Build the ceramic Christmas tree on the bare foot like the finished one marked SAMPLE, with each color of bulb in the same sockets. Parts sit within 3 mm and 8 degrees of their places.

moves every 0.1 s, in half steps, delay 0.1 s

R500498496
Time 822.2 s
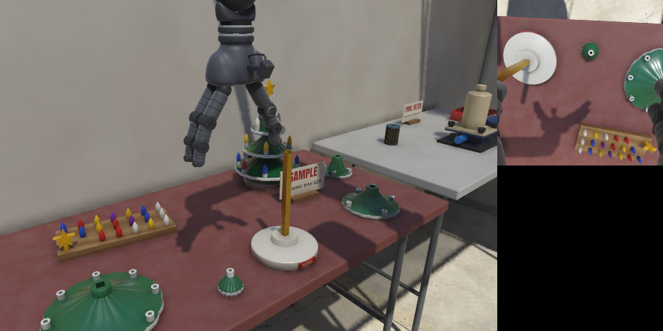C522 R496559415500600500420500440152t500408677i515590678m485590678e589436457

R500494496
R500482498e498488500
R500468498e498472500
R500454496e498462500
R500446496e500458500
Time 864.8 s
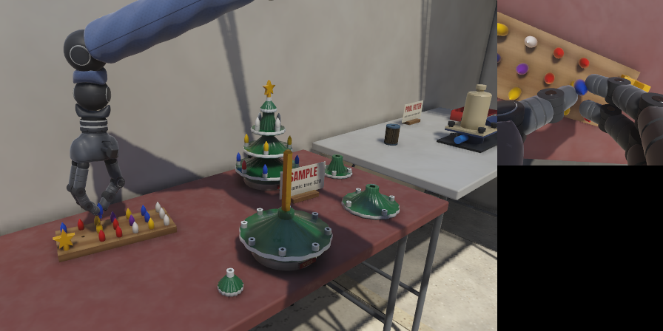C522 R412610454496599485432487428004t500486675i515515678m485510676e513480450

R611488512i500492498m500499500
R613490508e595488557
R615488504i500491497m500499500e590484551
R614488500
R614488496
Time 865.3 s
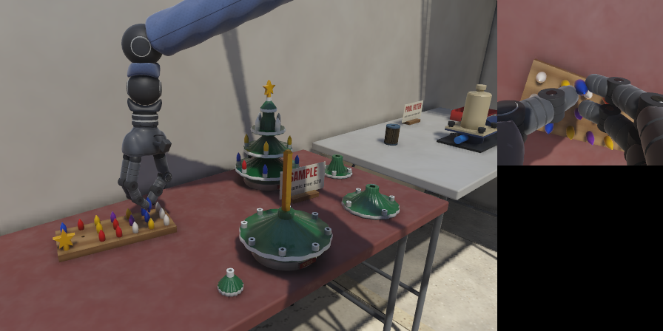C522 R445607456496599485432486428003t500486675i515515678m485509676e547475471

R614490494
R611488488
R611488482e592490527
R611488478e592488523
R611488476e592490519
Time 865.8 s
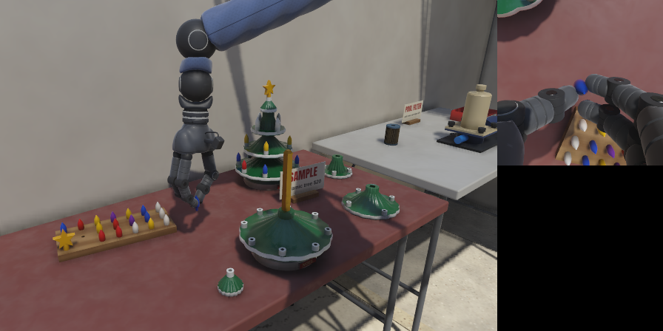C522 R472606453496599485432486428003t500486675i515515678m485509676e569473478

R609490476e585494514
R603492478e581494510
R577504482
R549516488
R522514494
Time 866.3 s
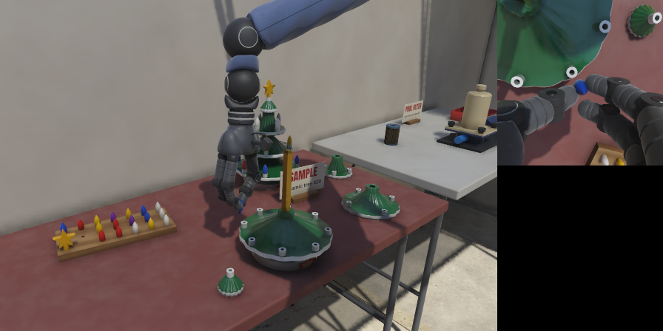C522 R497606447496599485432486428003t500486675i515515678m485509676e593471482

hold
hold
hold
hold
hold
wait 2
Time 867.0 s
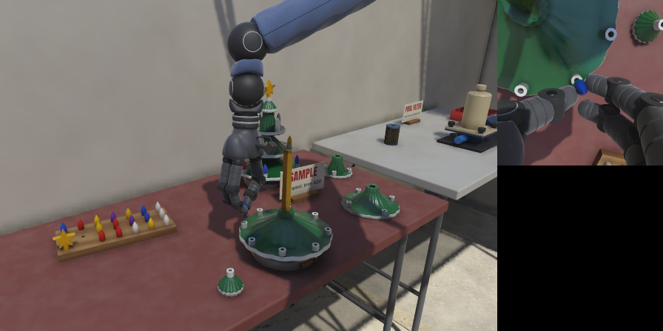C522 R498607447497599484432486428003t500486675i515515678m485509676e594471482

R500496498
R500496498
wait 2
R498500498496500496500
R498502500494500494500
R498504502496500496500
R500506500
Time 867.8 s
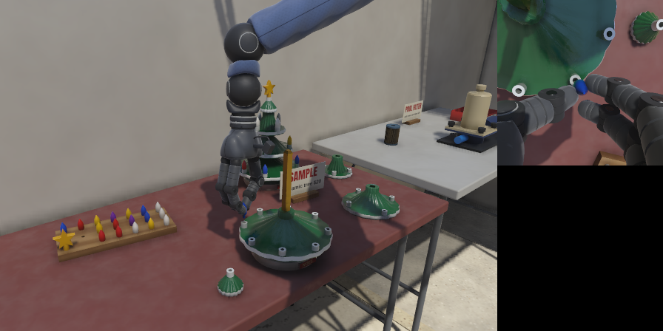C522 R497607447499598481432486428003t500486675i515515678m485509676e591472482

R502506498
R502508498i500490496m500499500
R502508498
R500508498
R500506498
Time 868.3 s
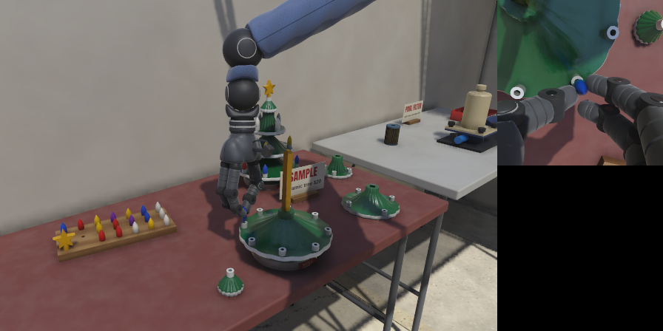C522 R497610448499598481432486428002t500486675i515514678m485508676e590473481

R502506498
R502504496
hold
hold
R502496498
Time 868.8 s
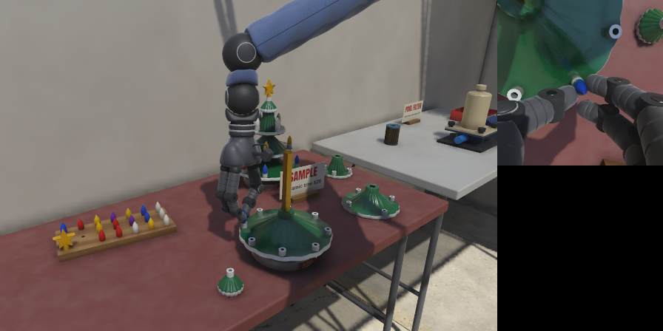C522 R497612447499598481432486428002t500486675i515514678m485508676e590473481

hold
R502500498
R500502498
R500502498
R502500498t500504499i500493498
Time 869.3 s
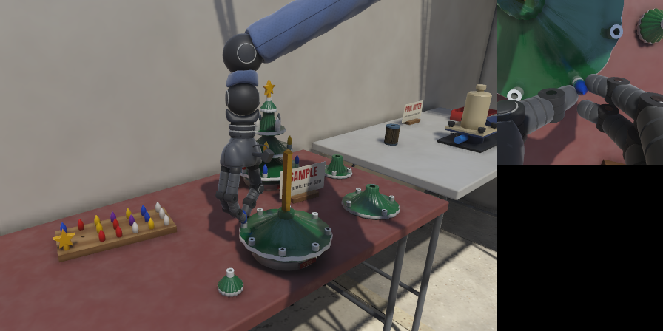C522 R497613448499598481432486428002t500486675i515514678m485508676e589474481

Rt500501499i500497499
Rt500499500i500501500m500501500
Rt500498500i500502500m500503500
Rt500497500i500503500m500504500
R500498498t500496500i500504500m500505501
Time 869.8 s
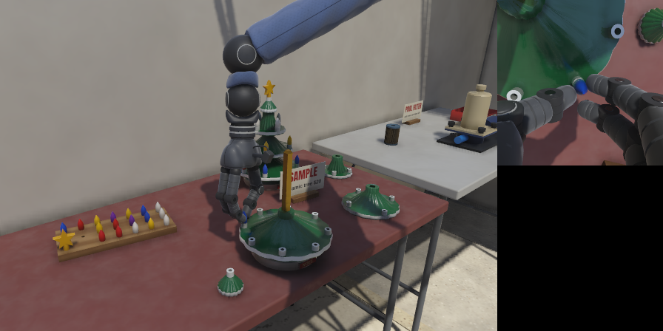C522 R497613448499598481432486428006t500484676i515516678m485509676e590474481

Rm500505501
Rm500506501
Rt500498500m500506501
Rt500498501m500505501
R502492498
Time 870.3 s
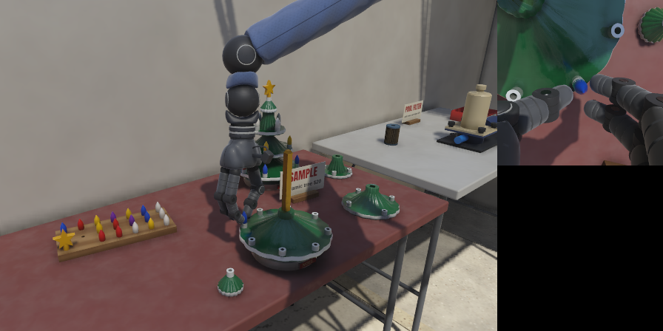C522 R497613448499598481432486428016t500480676i515520678m485517677e590474481

R502470498
R500446496
R492430497500494500500
R482432497500488500500e488478501
R460458499500478500500
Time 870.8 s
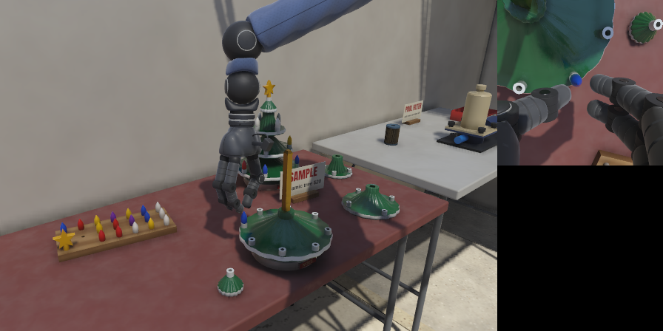C522 R496602448499598481434485426018t500479677i515520678m485519678e591470482

R440486498500468500500
R430506497500462500500
R430510497500460500500
R432512497502460500500
R432510497502460502500e402502477
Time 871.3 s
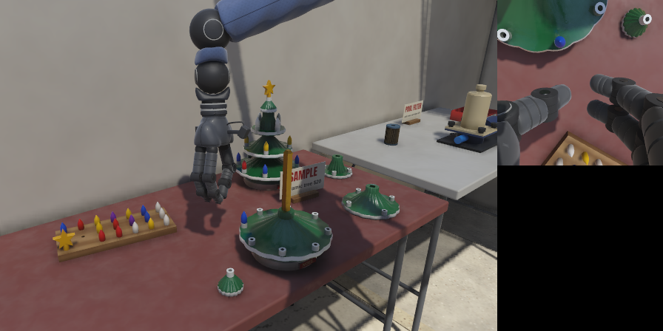C522 R479601448505598481460484410018t500479677i515520678m485519678e570471479

R430510497502460502500
R430510497500460502500
R432514497500460502500
R432514497502460502500
R432512497502460502500
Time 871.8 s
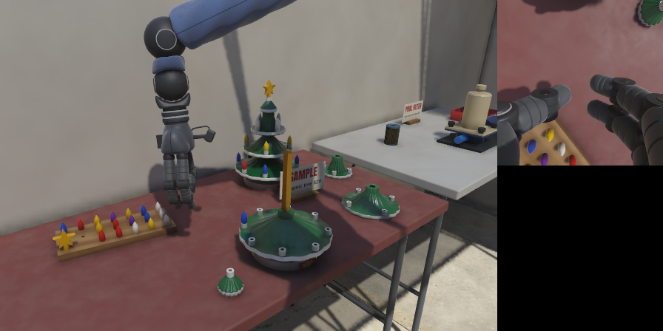C522 R461605449511598483496484401018t500479677i515520678m485519678e546471471

R430510497502462502500
R430510497500462502500e408502451
R432512497500460502500
R432512497502460502500
R432512497502460502500
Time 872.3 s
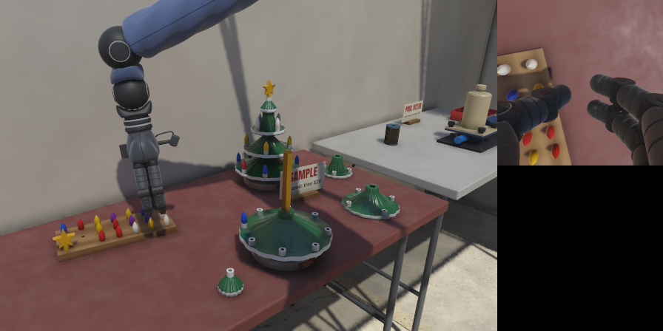C522 R442609449515598488532483407018t500479677i515520678m485519678e522472459

R432512497502460502500
R432512497502462502500
R436512497500464502500
R442512496500466502500
R460520497502476502500
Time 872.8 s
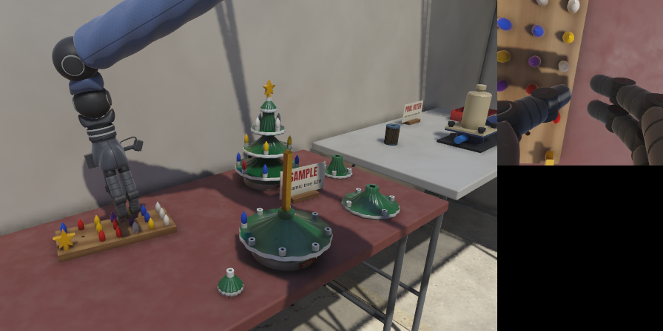C522 R424614450518598493562483423018t500479677i515520678m485519678e502475442

R480524497502486502500
R494516498
hold
R502496498
hold
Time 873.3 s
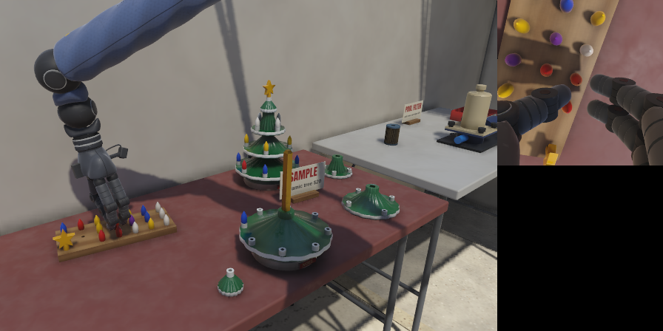C522 R419618450518598495569484429018t500479677i515520678m485519678e498478438

R502498498
R504510500
R506524500
R504532500
R502530498502500500500t500501500i500499500
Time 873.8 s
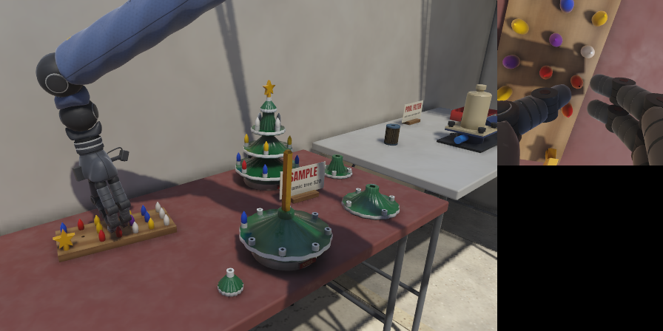C522 R419622450518598495569484429018t500479677i515520678m485519678e498481437

R504520496t500504499i500497499m500499500
R502508498t500502500i500498500
R504502498t500502499i500497499
Rt500499500i500501500
Rt500498501i500501500
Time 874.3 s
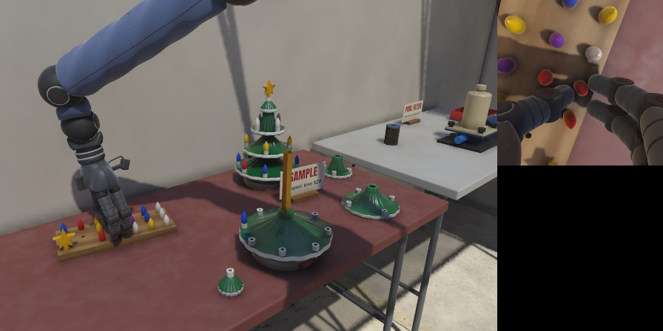C522 R419626450518598496569484429013t500482676i515517678m485518678e497484435

Rt500502501i500496500m500497500
Rt500503501m500496500
Rt500503500i500495500
Rt500504500i500499500m500496500
Rt500499500i500501500m500496500
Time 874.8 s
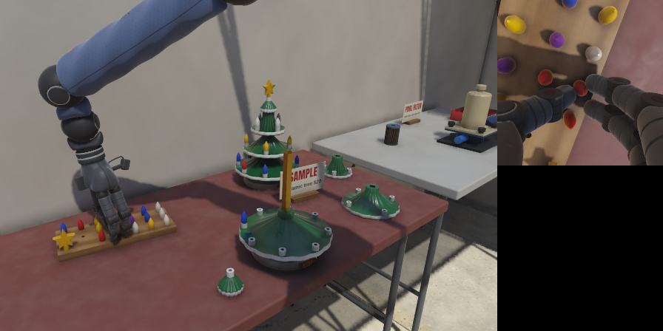C522 R419626450518598496569485429008t500484676i515515678m485514678e497483435

hold
Rm500496500
R504500498i500499500m500496501
Rm500496501
Rt500501500i500498499m500500499
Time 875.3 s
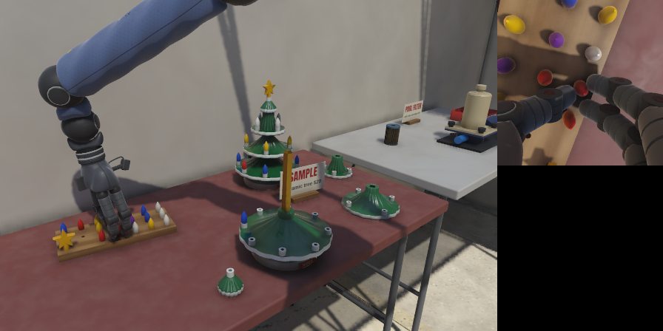C522 R419626450518598496569484429006t500484676i515516678m485509679e497484435

Rt500503499i500496498m500499498
Rt500507498i500493498m500497498
R504496498i500494498m500496498
R504476498t500506498i500493498
R506452496t500506498i500492497m500497499
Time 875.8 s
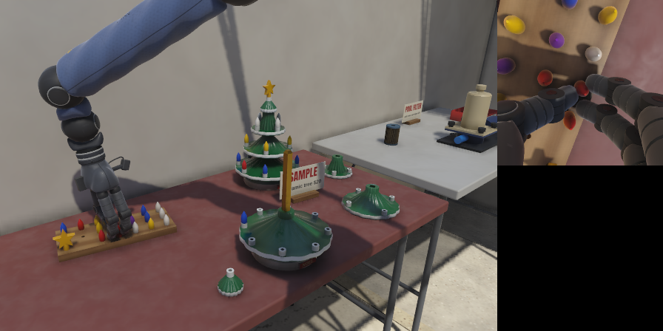C522 R419625450518598496569484429001t500487675i515515678m485505676e497483436

R516432495e512458523
R531430490m500499500e525450534
R561444483e548454553
R588464475
R604478472498500498500
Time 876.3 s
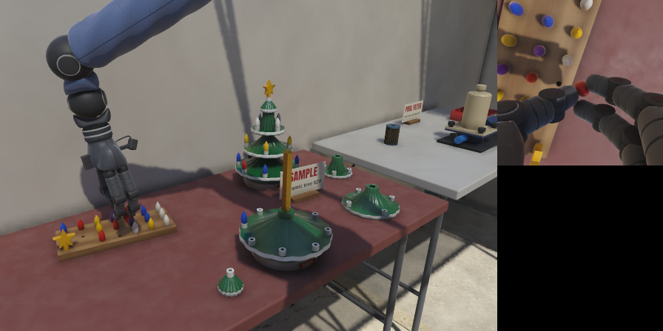C522 R431611447517598496569485429000t500487675i515515678m485504675e510469450

R604484470
R606488470
R604486468e576492549
R604486468e571488543
R604486470e569490539
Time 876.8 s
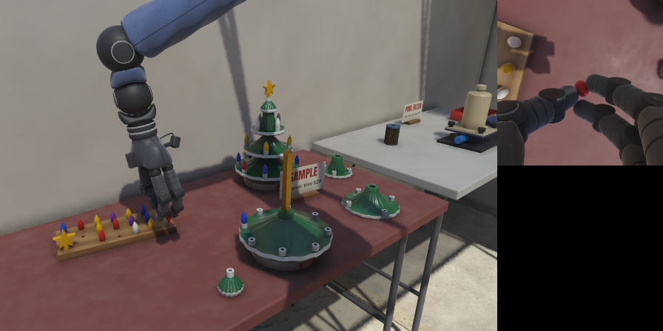C522 R458607439517598496569485429000t500487675i515515678m485504675e532464465

R606488470e571496537
R606488470e571500535
R606488470e575502533
R604486470e572496529
R602490470
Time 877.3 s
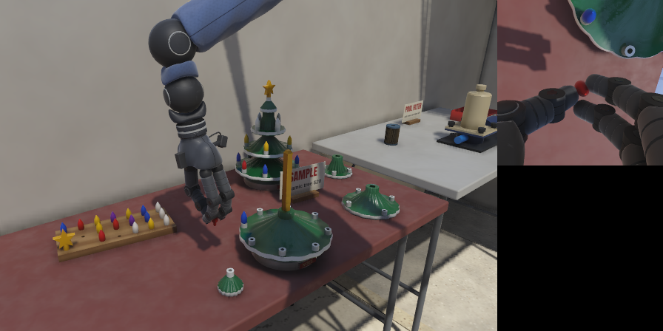C522 R486604431518598496569485429000t500487675i515515678m485504675e553462475

R592494473
R567506481
R539516487
R516514493
hold
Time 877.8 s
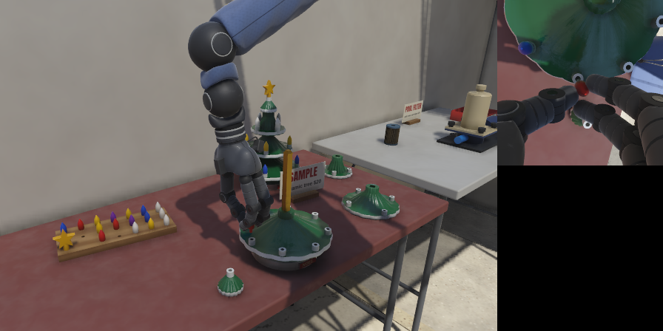C522 R501606427518598495569484429000t500487675i515515678m485504675e563464478

hold
hold
R502502498504500500500
R502510498506500498500
R500512498
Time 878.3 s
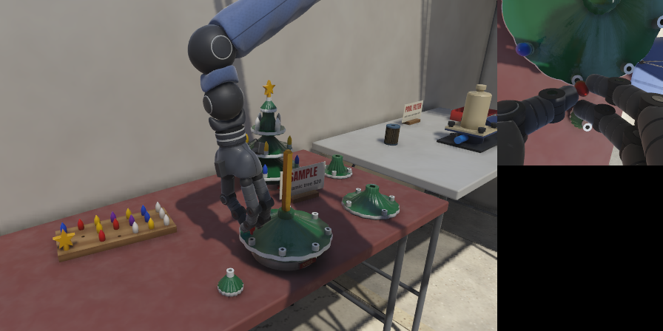C522 R501608427519598497569485429000t500487675i515515678m485504675e561465477

R500510498
R502508498502500500500
R502506498
R502506498
R500506498
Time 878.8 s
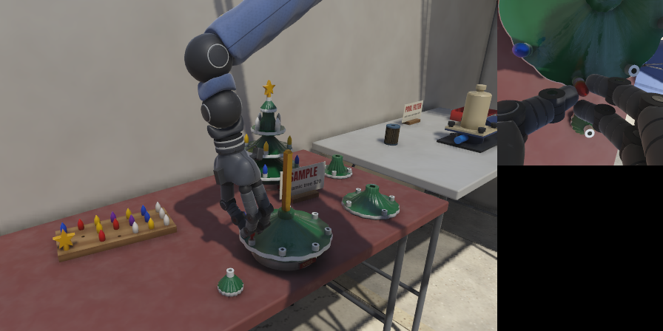C522 R501611427520598498569485429000t500487675i515515678m485504675e559466476

R500504498
hold
hold
hold
R502500498
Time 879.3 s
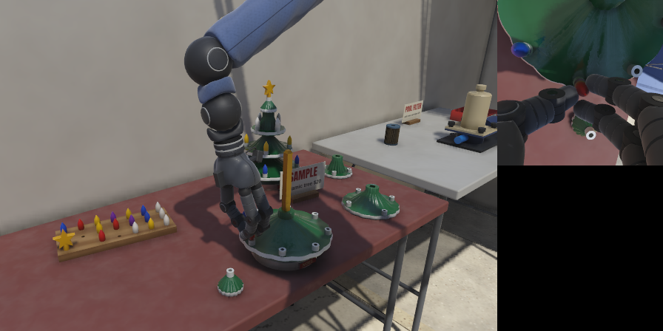C522 R501612427520598498569485429000t500487675i515515678m485504675e559467476

R502502498
R502504498
Rt500504498i500493498
Rt500501499i500498499
Rt500499500i500501500m500501500
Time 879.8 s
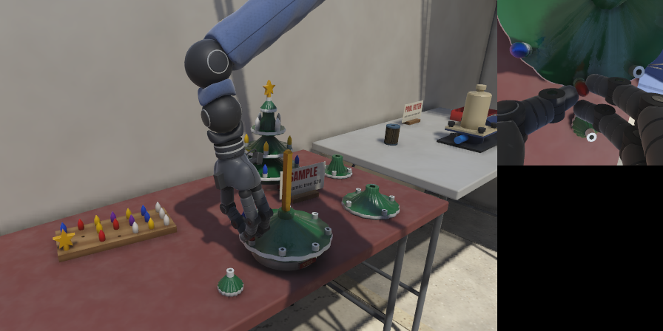C522 R501613427520598498569485429000t500487675i515515678m485504675e559467476

Rt500498500i500502500m500503500
Rt500497500i500503500m500504500
Rt500496500i500504500m500505500
Rt500495501i500504500m500511502
Ri500501500m500511502
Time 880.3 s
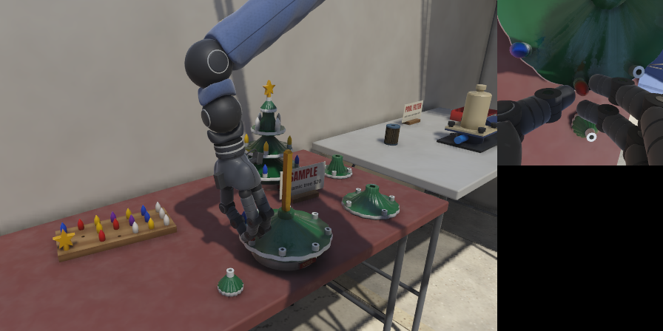C522 R501613427520598498569485429011t500482676i515520678m485510676e559467476

Rm500509502
Rt500498500m500505501
R502494496m500503501e498492500
R502474496t500499500
R500452498
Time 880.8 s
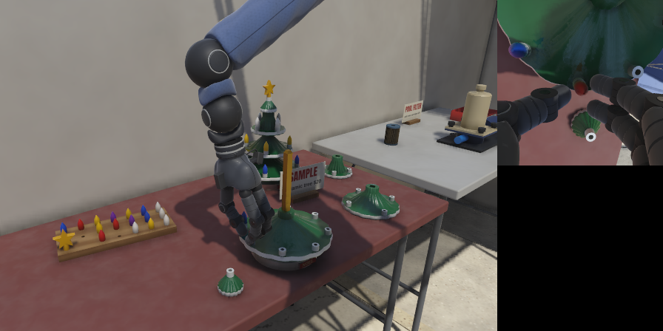C522 R501611426520598498569485429018t500479676i515520678m485519678e559466476

R494438502
R482436505
R455454513500500500500
R426480524e453490487
R408502529e432498477
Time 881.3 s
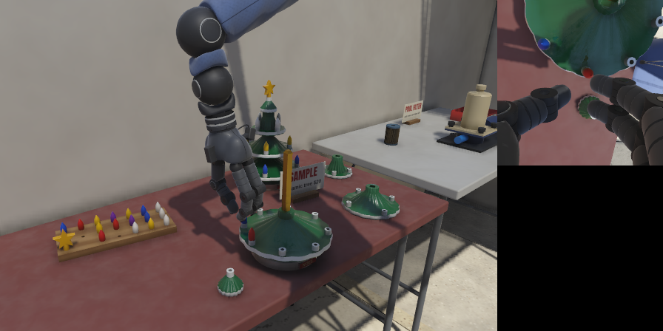C522 R492599430519598498569485429019t500479676i515520678m485519678e557460476

R400512532498500500500e428504475
R402516533
R404514533
R404516533
R402516533e421518460
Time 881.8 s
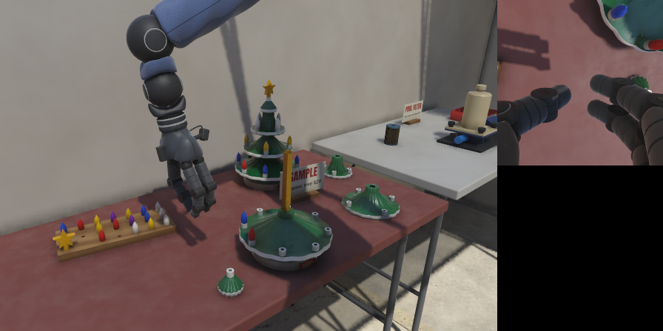C522 R468603439520598496569483429019t500479676i515520678m485519678e542462470

R402516531500500502500e420514454
R402516531
R402516533
R404518533
R402514533
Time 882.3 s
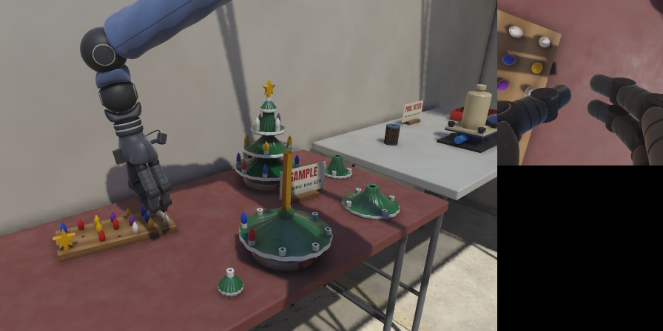C522 R439609450520598495569483429019t500479676i515520678m485519678e516468455

R406518533500500504500
R410518531
R418520528
R439522519502498502500
R467524509
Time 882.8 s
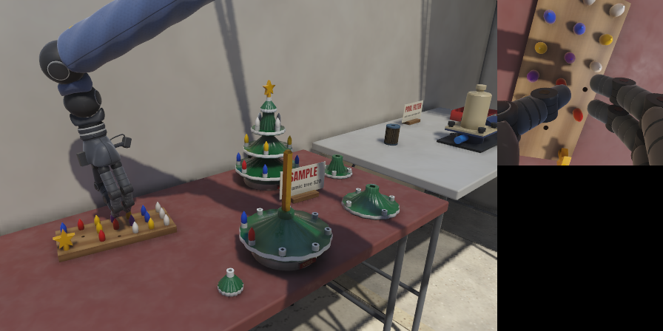C522 R416615458519598494569482430019t500479676i515520678m485519678e495480433

R488516505
hold
hold
hold
R504510496
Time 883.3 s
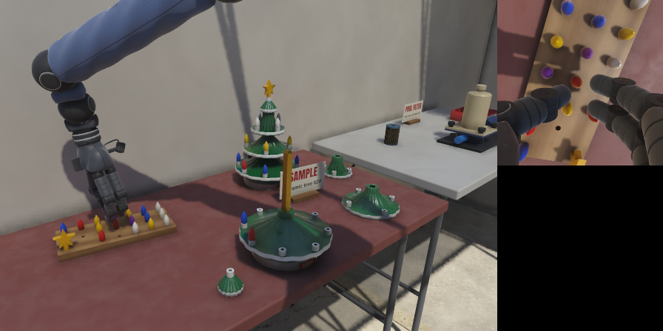C522 R415618459518598495569483430019t500479676i515520678m485519678e492482430

R504524496e484532473
R504534494
R504530496502500500500i500499500
R506520498t500503499i500497499m500498499
R506510498t500502500i500499500m500499500
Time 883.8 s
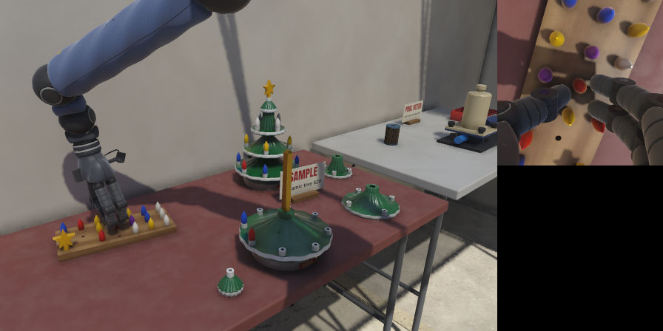C522 R414625459519598496569484430017t500479676i515519678m485519678e491488427

Rt500502499i500498499m500498499
R506502496t500504499i500496499m500496499
hold
Rt500505499i500495499m500495499
Rt500505499i500496499m500496499
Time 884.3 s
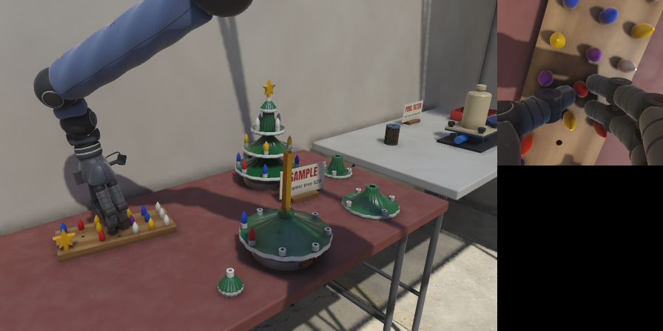C522 R414626459518598496569484430008t500484675i515515677m485515677e491488426

hold
R506492496t500504499i500495498m500497499
R506472496i500494498
R506446498m500498500
R522430500t500504499
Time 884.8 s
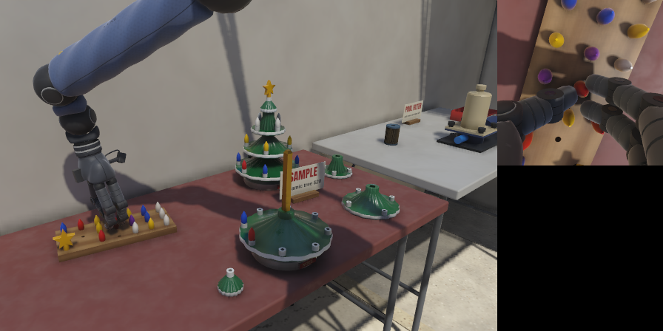C522 R414621459518598496569484430004t500486675i515515677m485511676e492484430

R544432501m500499500
R574448502m500499500
R596466501i500493499m500499500
R610478502t500505498i500493498
R614484502m500499500
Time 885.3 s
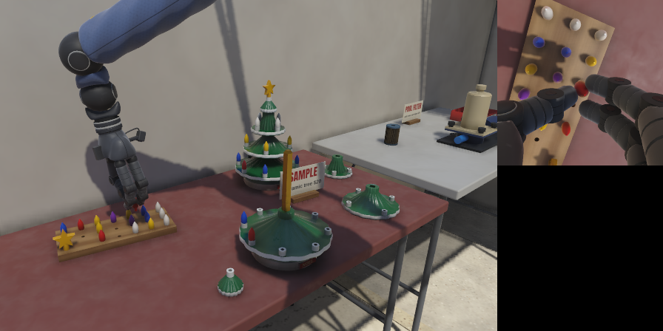C522 R434610459518598497569485430004t500486675i515514678m485510676e513469453

R616486501m500499500e593482567
R618488501e589482560
R617488503e592486553
R615488504e592492549
R617488503e596494545
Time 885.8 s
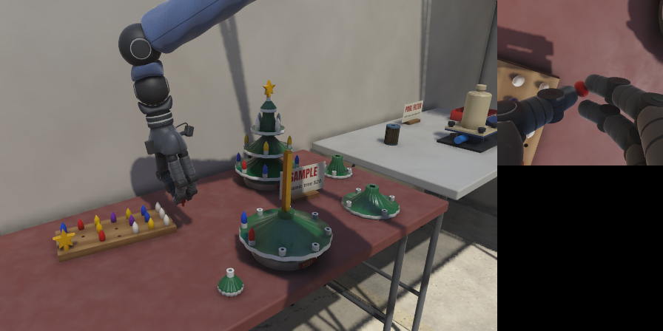C522 R461607460518598496569485430003t500486675i515514678m485509676e535464467

R614486502e595490539
R615486504
R614488502
R612488502
R604490502
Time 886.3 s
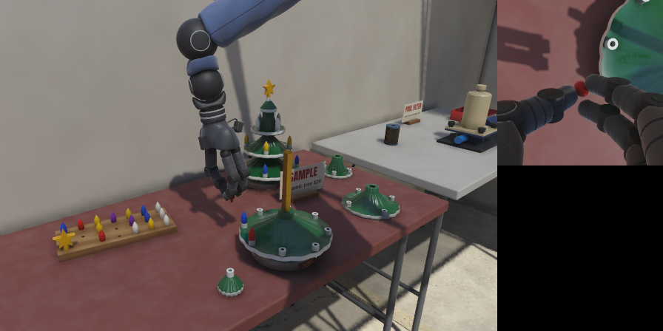C522 R495604460518598496569484430003t500486675i515514678m485509676e569461479

R580504502
R550516498
R522514498
Re498496500
hold
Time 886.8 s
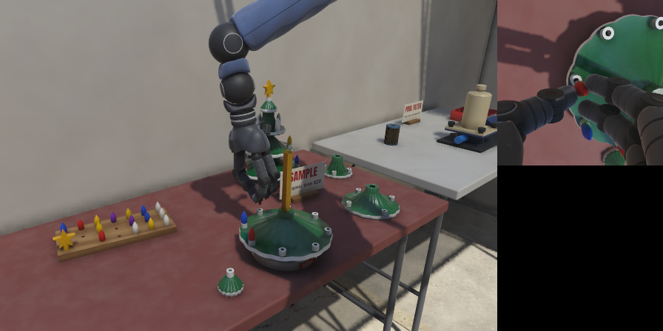C522 R507607461518598495569484430003t500486675i515514678m485509676e579462481

hold
R502502496502500500500
R500508496504500500500
R500512498
R500510498502500500500
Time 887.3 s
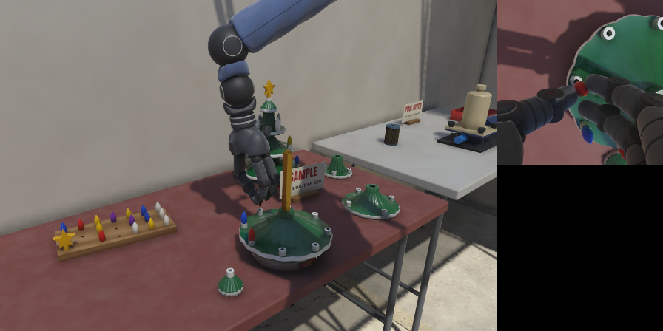C522 R507609461519598497569485429003t500486675i515514678m485509676e578463481

R502508498
R502506498
R502506498
R502506498
hold
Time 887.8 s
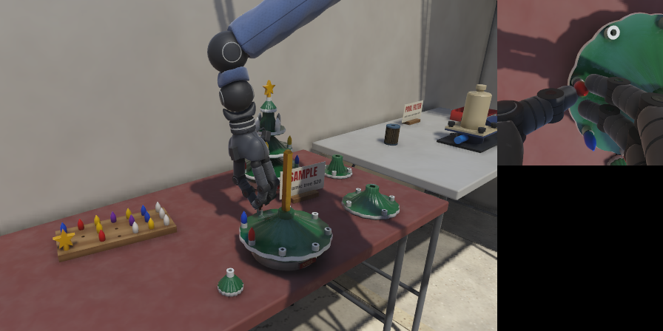C522 R507611461519598497569485429003t500486675i515514678m485509676e577464480

R500498498
Re490496499
hold
hold
R502500496
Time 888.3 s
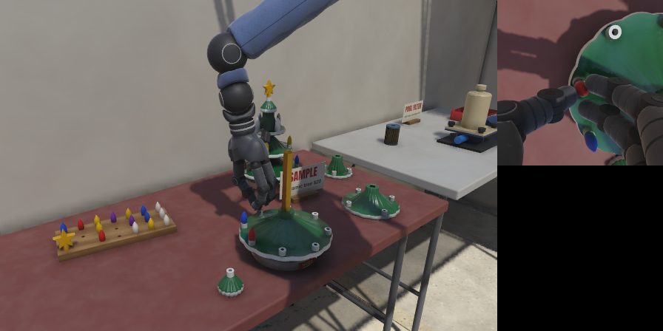C522 R506612461519598497569485429003t500486675i515514678m485509676e576463480

R502504498e500520500
R502504498e502520500
R502502498t500504499i500494498e502520500
Rt500501500i500498500
Rt500499500i500501500m500501500
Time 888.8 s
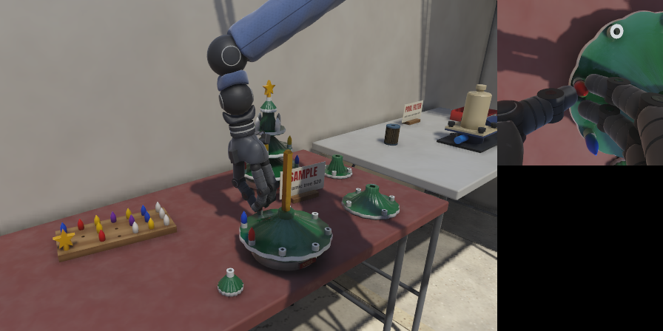C522 R506613461519598497569485429004t500486675i515515678m485509676e577467480

Rt500498500i500502500m500503500
Rt500497499i500503499m500504500
Rt500497499i500503499m500504500
Rt500498500i500503500m500505501
Rt500498501m500506501
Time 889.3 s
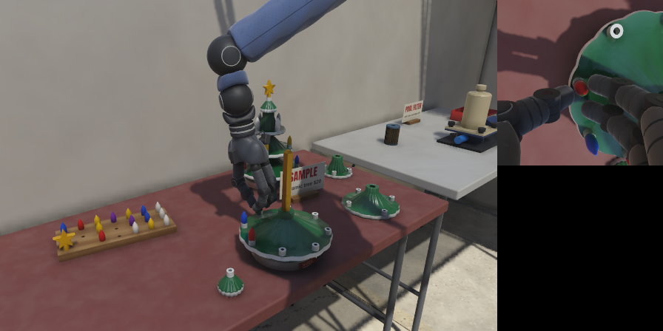C522 R506613461519598497569485429011t500482675i515518677m485513676e577466480

R502492498t500498502m500505502
R502472498t500498501m500504501
R500450498t500498501m500503501
R492434497
R479436492
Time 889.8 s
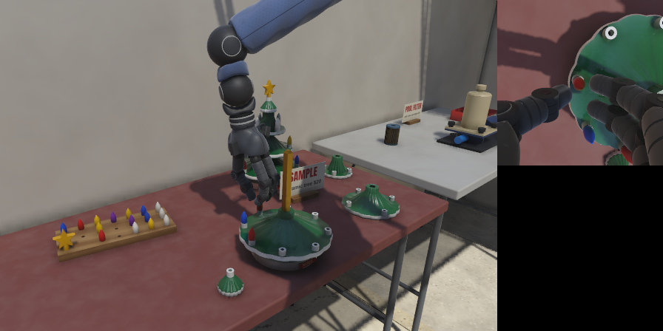C522 R506604461518598497569485429018t500479677i515519678m485519678e580464481

R445456486i500501500
R414484482e414494482
R396504480
R392512480
R394516478500500500500
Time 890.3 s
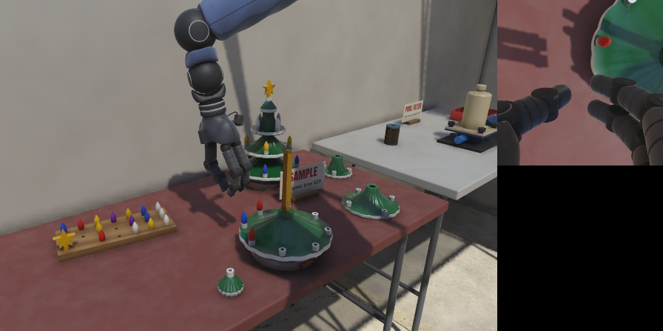C522 R484601457519598497569484429018t500479677i515520678m485519678e560463477

R396516478
R396514478500500502500e399518457
R396516478e398518451
R392514480500500502500e398520445
R392514478e397522439
